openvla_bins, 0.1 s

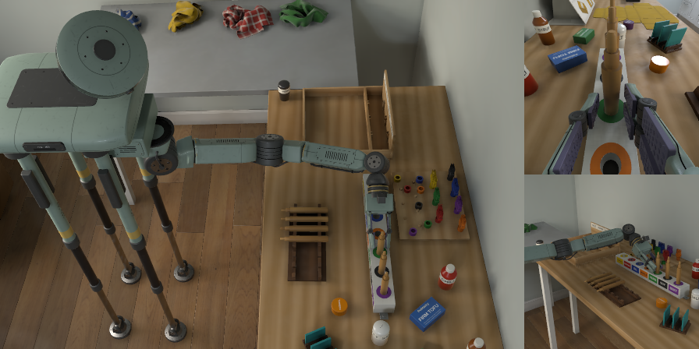R 360 208 1866, 0 98 -18, -100 2 8, 32. Base. Camera 1680, -7 -63 -77

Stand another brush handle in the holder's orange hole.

126 118 130 130 131 127 68 128 128 128
